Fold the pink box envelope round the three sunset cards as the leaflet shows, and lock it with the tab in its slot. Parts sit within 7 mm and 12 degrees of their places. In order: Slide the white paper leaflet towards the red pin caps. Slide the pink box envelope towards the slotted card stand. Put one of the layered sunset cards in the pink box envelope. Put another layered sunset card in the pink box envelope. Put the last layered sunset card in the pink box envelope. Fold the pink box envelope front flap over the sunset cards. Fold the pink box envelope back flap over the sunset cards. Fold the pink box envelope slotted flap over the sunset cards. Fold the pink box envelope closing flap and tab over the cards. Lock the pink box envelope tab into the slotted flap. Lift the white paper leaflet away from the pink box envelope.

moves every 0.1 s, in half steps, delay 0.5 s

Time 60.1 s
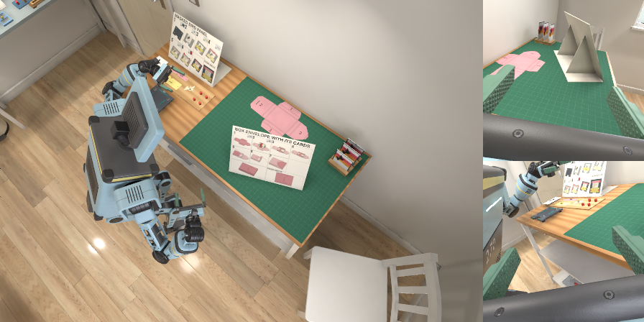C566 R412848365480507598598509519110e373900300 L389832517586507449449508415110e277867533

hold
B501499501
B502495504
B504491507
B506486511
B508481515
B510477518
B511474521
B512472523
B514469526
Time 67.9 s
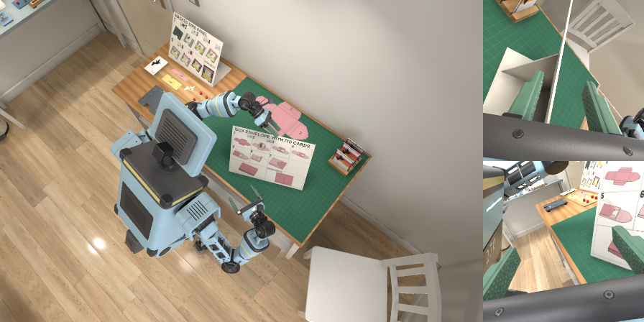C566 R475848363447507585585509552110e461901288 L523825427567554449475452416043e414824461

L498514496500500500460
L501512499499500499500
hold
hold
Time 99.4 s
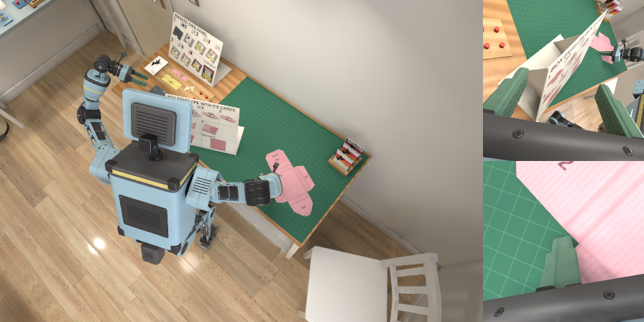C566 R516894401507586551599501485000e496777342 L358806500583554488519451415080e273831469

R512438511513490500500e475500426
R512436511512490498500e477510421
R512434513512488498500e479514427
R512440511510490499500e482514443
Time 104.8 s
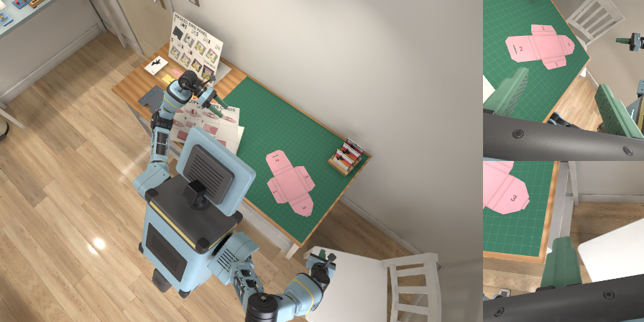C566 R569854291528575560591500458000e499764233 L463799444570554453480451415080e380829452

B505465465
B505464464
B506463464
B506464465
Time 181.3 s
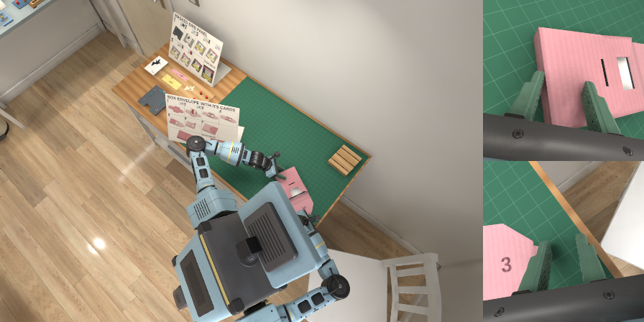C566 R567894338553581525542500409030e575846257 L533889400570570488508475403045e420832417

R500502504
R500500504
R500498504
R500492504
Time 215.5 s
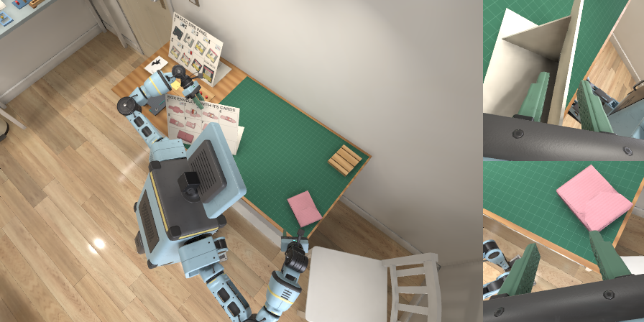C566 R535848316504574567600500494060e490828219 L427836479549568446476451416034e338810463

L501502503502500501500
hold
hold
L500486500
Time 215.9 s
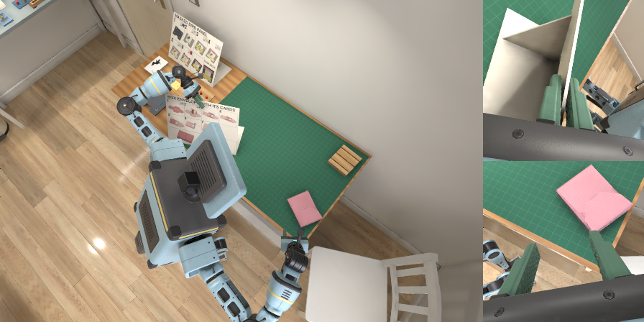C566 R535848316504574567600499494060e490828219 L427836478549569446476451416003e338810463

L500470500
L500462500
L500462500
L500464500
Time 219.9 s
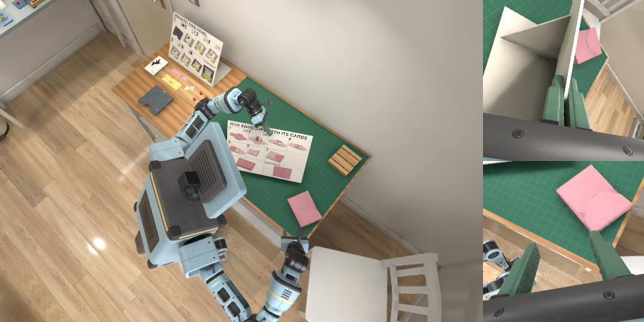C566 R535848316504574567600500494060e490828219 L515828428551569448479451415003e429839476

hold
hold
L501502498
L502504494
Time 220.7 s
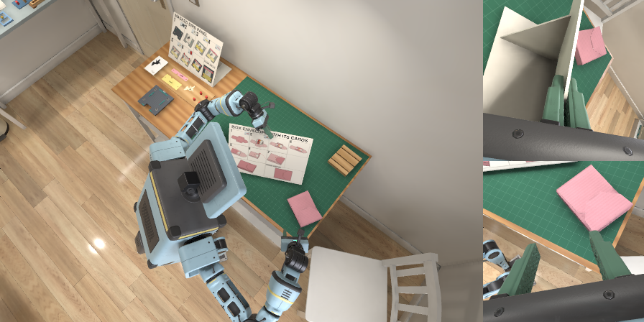C566 R535848316504574567600500494060e490828219 L516833428551569448479451415003e428841476

L501508498
L500508500
L500506500
L500498500500500500500
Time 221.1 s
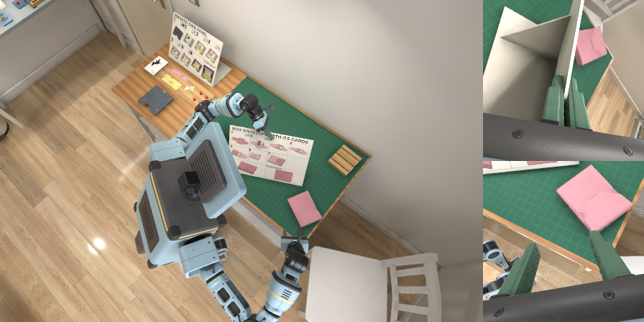C566 R535848316504574567600500494060e490828219 L516835427551569448479451415003e428842476

L499498497
hold
hold
hold
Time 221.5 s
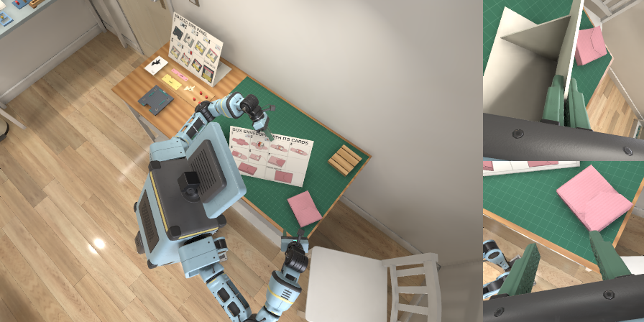C566 R535848316504574567600499494060e490828219 L516836427551568447479450416003e428843476

hold
L500502500502502501537
L501498503504502501540
L504478512502500501540
L504454523500500500538
L494438532
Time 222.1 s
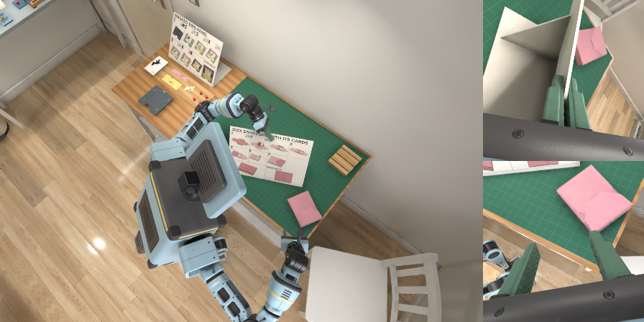C566 R535848316504574567600500494060e490828219 L516836426551568447479451416003e428843476

L481430533500500500513
L456432526
L431440518500500500504
L419444514
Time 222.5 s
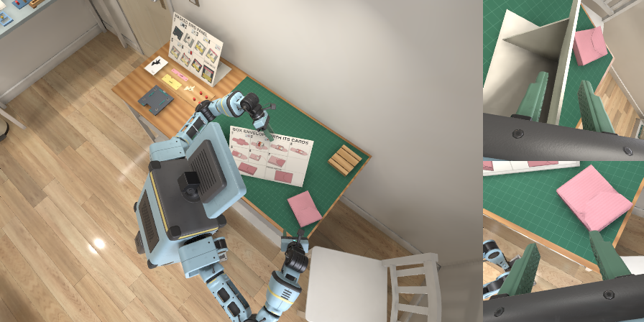C566 R535848316504574567600500494060e490828219 L517831429550569448478452415051e430839476

L420448512
L435458507
L453470505
L475484503
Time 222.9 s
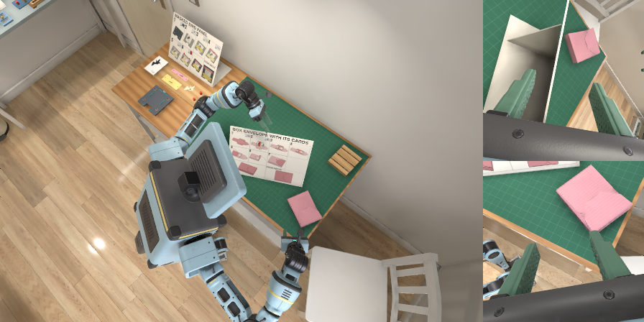C566 R535848316504574567600500494060e490828219 L508817435550569448478452415068e426832478

hold
hold
hold
hold
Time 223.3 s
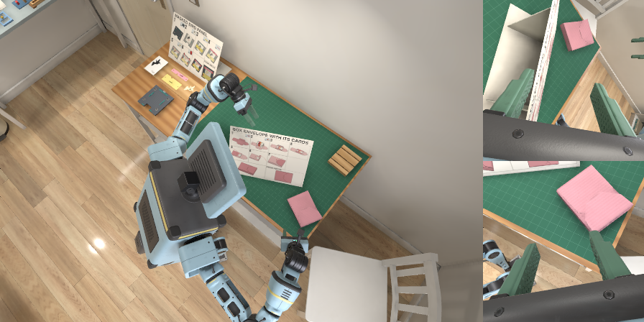C566 R535848316504574567600500494060e490828219 L493807437550569448478452415068e419829481

hold
hold
hold
hold
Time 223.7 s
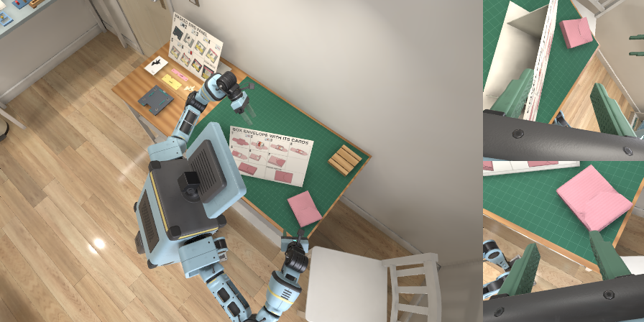C566 R535848316504574567600500494060e490828219 L492807437550569448478452415068e418828481

hold
hold
hold
hold
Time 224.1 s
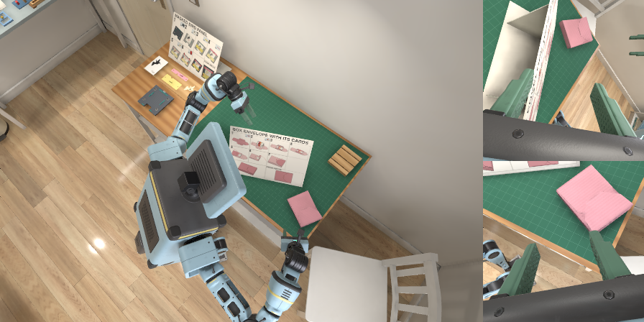C566 R535848316504574567600500494060e490828219 L492807437550569448478452415068e418828481

hold
hold
hold
hold
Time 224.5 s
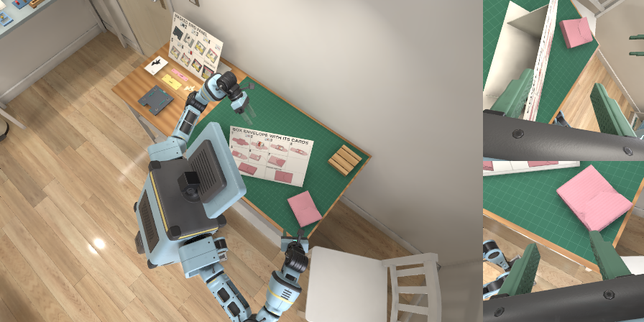C566 R535848316504574567600499494060e490828219 L492807437550569448478452415068e418828481

done
